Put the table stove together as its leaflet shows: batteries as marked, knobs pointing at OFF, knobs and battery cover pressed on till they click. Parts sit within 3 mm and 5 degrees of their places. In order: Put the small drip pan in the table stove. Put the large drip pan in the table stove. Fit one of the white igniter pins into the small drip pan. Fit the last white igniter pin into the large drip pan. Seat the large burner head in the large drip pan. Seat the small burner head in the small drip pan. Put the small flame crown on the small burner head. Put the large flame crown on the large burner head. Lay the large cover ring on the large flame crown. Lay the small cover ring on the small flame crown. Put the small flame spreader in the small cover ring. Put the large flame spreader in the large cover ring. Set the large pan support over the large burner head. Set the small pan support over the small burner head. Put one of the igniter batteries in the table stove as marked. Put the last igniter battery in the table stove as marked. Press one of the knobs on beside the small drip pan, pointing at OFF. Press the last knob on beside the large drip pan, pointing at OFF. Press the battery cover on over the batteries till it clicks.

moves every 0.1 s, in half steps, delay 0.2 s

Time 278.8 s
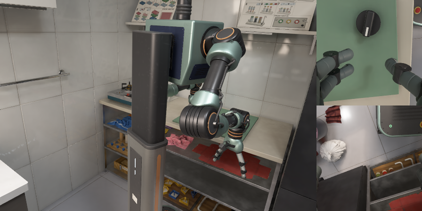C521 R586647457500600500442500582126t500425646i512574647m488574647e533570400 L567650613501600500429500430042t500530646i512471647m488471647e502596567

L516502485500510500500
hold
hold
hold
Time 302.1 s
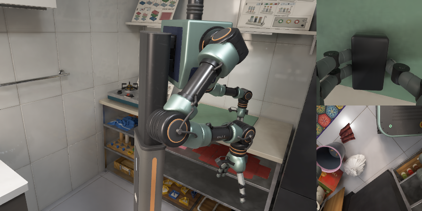C521 R577647424500600500473500596126t500425646i512574647m488574647e509570388 L642660587500600500533500594038t500527645i512472646m488472646e570580562

L488452503500476500500
L478444506500460500500
L471442508500448500500
L467444508500440500500
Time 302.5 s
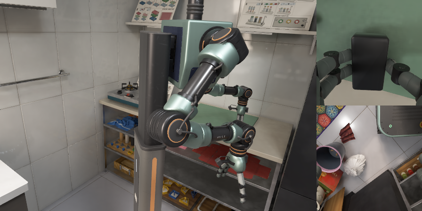C521 R578647424500600500473500596126t500425646i512574647m488574647e509570388 L641655587500600501526499597038t500527645i512472646m488473646e567582562

L466444509500436500500
L466446509497436500500
L468450509497440500500
L471452508500444500500
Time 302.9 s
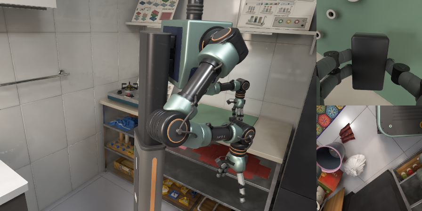C521 R577647424500600500473500596126t500425646i512574647m488574647e509570388 L635643589500600501485499599038t500527645i512472646m488473646e560586563

L478464506500456500500
L483474502500470500500
L492486501499486502500
hold
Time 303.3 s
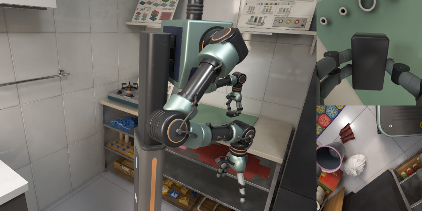C521 R578647424500600500473500596126t500425646i512574647m488574647e509570388 L630634591501600501452500588038t500527645i512472646m488473646e555587566

hold
hold
B499502503
B497509510
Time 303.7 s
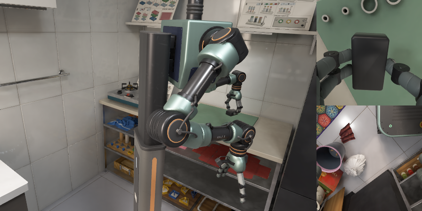C521 R578647424500600500473500596126t500425646i512574647m488574647e509570388 L629632591500600500444500583038t500527645i512472646m488473646e555587567

B493518522
B489528535
B485537546
B482546555
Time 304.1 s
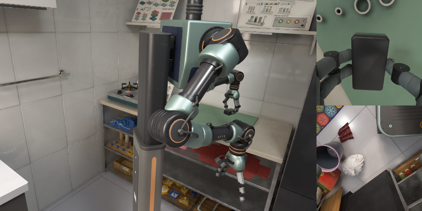C521 R578648426500600500471500596126t500425646i512574647m488574647e510570390 L626632594500600501442499582038t500527645i512472646m488473646e550587570

B479552564
B476558572
B473562579
B472564581
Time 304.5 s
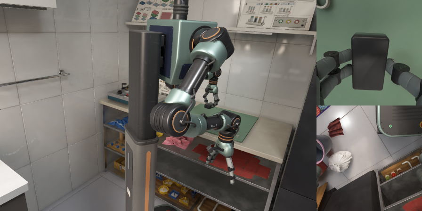C521 R572647452500600500456500590126t500425646i512574647m488574647e511570404 L593632626500600500430500571038t500527645i512472646m488473646e524587588

B471566584
B472566583
B472565582
B473562578
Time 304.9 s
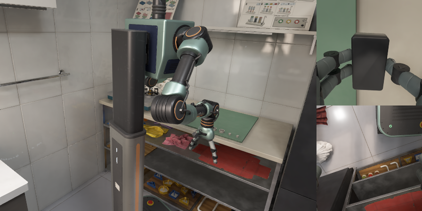C521 R561647481500600500439500579126t500425646i512574647m488574647e510570425 L547632655500600500417500556038t500527645i512472646m488473646e481587607

B475557572
B478551564
B482543555
L504496495502500501500 B486536545
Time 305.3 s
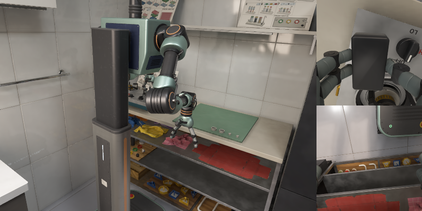C521 R538647515500600500421500562126t500425646i512574647m488574647e504570444 L481632680500600500406500534038t500527645i512472646m488473646e436587616

B490526533
B494517522
B498507509
hold
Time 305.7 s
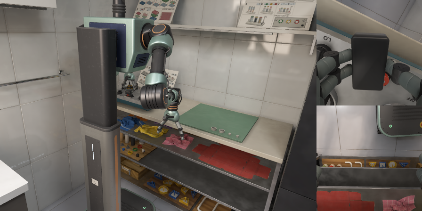C521 R523647529501600500414500551126t500425646i512574647m488574647e499570455 L444632685500600500402500521038t500527645i512472646m488473646e408587615

L507498498
hold
hold
hold
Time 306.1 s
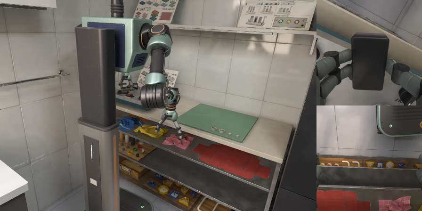C521 R522647531500600500413500549126t500425646i512574647m488574647e499570457 L440632685500600500402500519038t500527645i512472646m488473646e405587615

hold
hold
hold
hold
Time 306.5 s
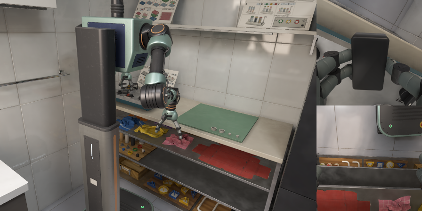C521 R521647531500600500413500549126t500425646i512574647m488574647e498570457 L440632685500600500402500519038t500527645i512472646m488473646e405587615

hold
L499498504500490500500
L500500510500476500500
L503500520500458500500
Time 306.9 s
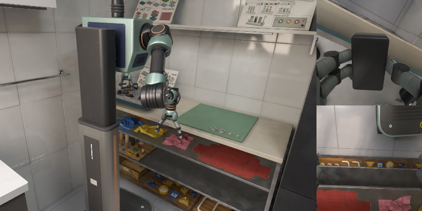C521 R521647531500600500413500549126t500425646i512574647m488574647e498570457 L440632685500600500402500519038t500527645i512472646m488473646e405587615

L505502526500444500500
L505502534501432498500
L505502536501428498500
L507502538501424498500
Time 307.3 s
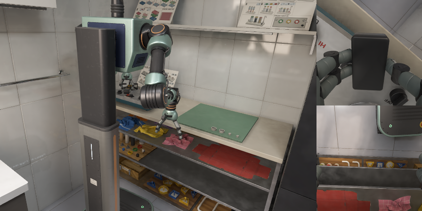C521 R521647531500600500413500549126t500425646i512574647m488574647e498570457 L441633689499600500400499493038t500527645i512472646m488473646e407585619

L505502536500424500500
L505504534500430500500
L506508532500436500500
L504514521501454498500
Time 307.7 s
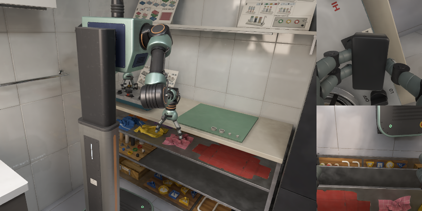C521 R521647531500600500413500549126t500425646i512574647m488574647e498570457 L442634696500600500414500449038t500527645i512472646m488473646e410581625

L502516511503472500500
L499510504502486501500
L500502500500496500500
hold
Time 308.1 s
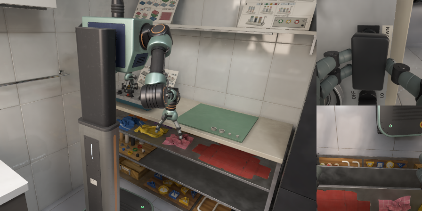C521 R521647531500600500413500549126t500425646i512574647m488574647e498570457 L443637702500600500441500419038t500527645i512472646m488473646e412577629

hold
L505498494
L511500488
L512502487
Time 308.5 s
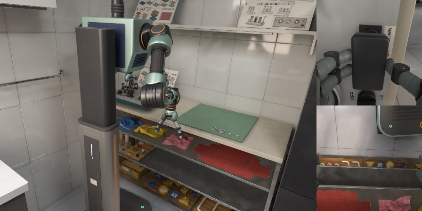C521 R521647531500600500413500549126t500425646i512574647m488574647e498570457 L443637702500600500443500418038t500527645i512472646m488473646e413576629

L506502492
L502500497
L501498498
hold
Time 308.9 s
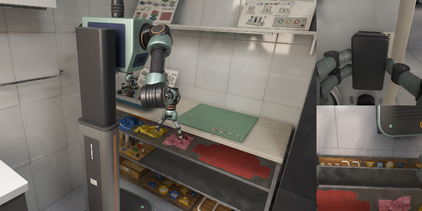C521 R521647531500600500413500549126t500425646i512574647m488574647e498570457 L445638701500600500443500418038t500527645i512472646m488473646e414577628

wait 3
L500500497
L500502497
L500506497
L498508499
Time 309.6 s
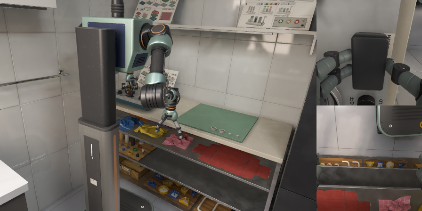C521 R521647531500600500413500549126t500425646i512574647m488574647e498570457 L446638700500600500443500418038t500527645i512472646m488473646e414577628

L498510499
L498508499
L500508497
L500508497
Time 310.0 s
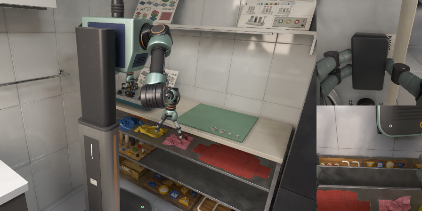C521 R521647531500600500413500549126t500425646i512574647m488574647e498570457 L446641700500600500443500418038t500527645i512472646m488473646e414577628

L500510497t500476492i500521494
L498508499
L500508500
L498510499
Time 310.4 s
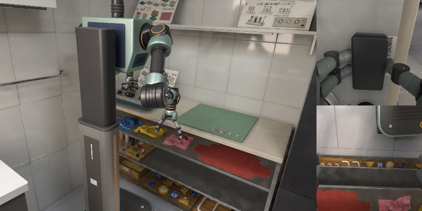C521 R521647531500600500413500549126t500425646i512574647m488574647e498570457 L446642700500600500443500418038t500527645i512472646m488473646e414577628

L498514499
L498518499
L498522499
L497518498
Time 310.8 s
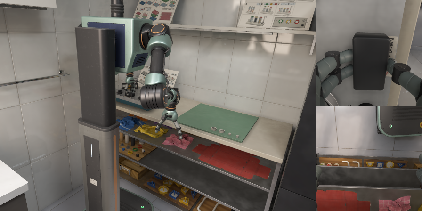C521 R521647530500600500413500549126t500425646i512574647m488574647e498570457 L446644701500600501443501418038t500528645i512473646m488474646e414577628

L498522496
L498526496
L498528496t500474490i500519494m500519494
L498532496
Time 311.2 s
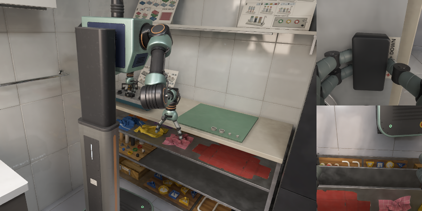C521 R521647530500600500413500549126t500425646i512574647m488574647e498570457 L446644701500600501443501418038t500528645i512473646m488474646e415576629

L498536496
L499502504500500500500
hold
hold
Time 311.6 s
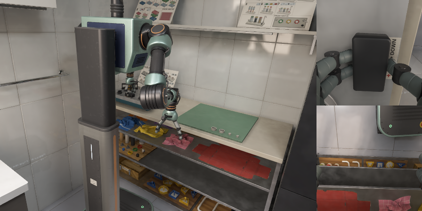C521 R521647530500600501413500549126t500425646i512574647m488574647e498570457 L446645701500600501443501418038t500529644i512474645m488474645e415576629

hold
hold
hold
L499500502
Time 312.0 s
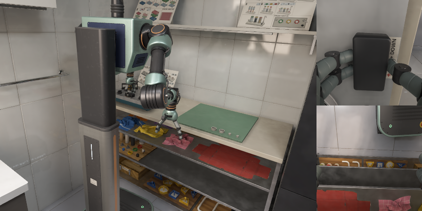C521 R521647530500600500413500549126t500425646i512574647m488574647e498570457 L446644701500600501443501418038t500529644i512474645m488474646e415576628

hold
hold
hold
L499500502500500500500t500480494i500513497m500514497
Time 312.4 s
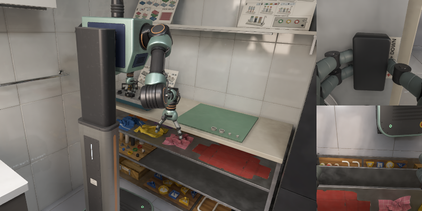C521 R521647531500600500413500549126t500425646i512574647m488574647e498570457 L446644701500600501443501418038t500529644i512474645m488474646e415577628

L499502502t500493498i500505499m500505499
L499504504t500501500i500499500m500499500
Lt500502500i500498500m500498500
L499502502t500502500i500496500m500496500
Lt500503500i500495500m500495500
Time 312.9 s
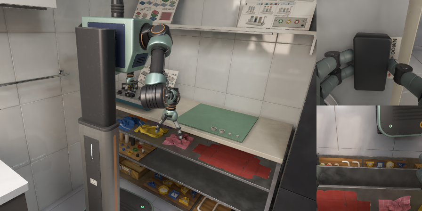C521 R521647530500600500413500549126t500425646i512574647m488574647e498570457 L446645701500600500443500418041t500532645i512473646m488474646e415576629

Lt500512500i500487500m500486500
Lt500515501i500486501m500486501
Lt500511501
Lt500503500
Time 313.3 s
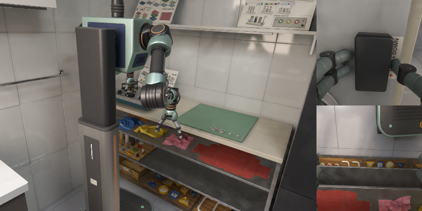C521 R521647531500600500413500549126t500425646i512574647m488574647e498570457 L446645702500600500443500418057t500539645i512465646m488465646e415576629

L498496499t500499500
L498486499
L498472499i500499500
L498450499
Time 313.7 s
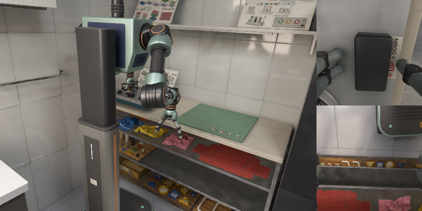C521 R521647531500600500413500549126t500425646i512574647m488574647e498570457 L446645702500600500443500418071t500545645i512457647m488457647e415576629

L500432497m500499500
L500416497
L500406497
L498408499
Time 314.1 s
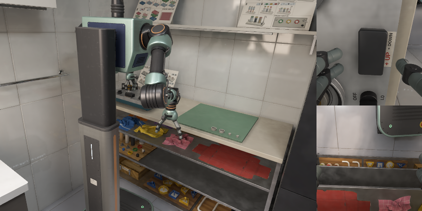C521 R521647531500600500413500549126t500425646i512574647m488574647e498570457 L446634702500600501443501418072t500545646i512457647m488457647e414577628

L498420499
L498442499
L498458499
L498480499
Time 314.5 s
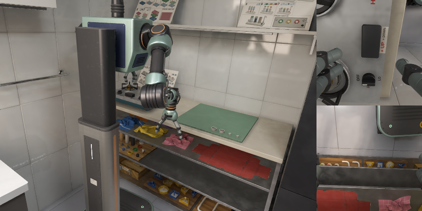C521 R521647531500600500413500549126t500425646i512574647m488574647e498570457 L446616701500600501443501418072t500545646i512456647m488456647e413575630

L498490499
hold
hold
hold
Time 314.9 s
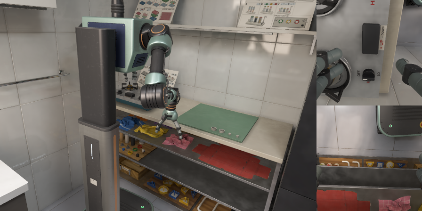C521 R521647531500600500413500549126t500425646i512574647m488574647e498570457 L446613702500600500443500418072t500545646i512456647m488456647e414574631

hold
hold
hold
hold
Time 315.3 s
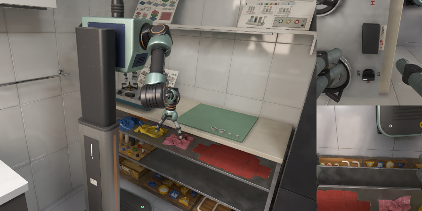C521 R521647531500600500413500549126t500425646i512574647m488574647e498570457 L446613702500600500443500418072t500545646i512456647m488456647e414574631

hold
hold
hold
hold
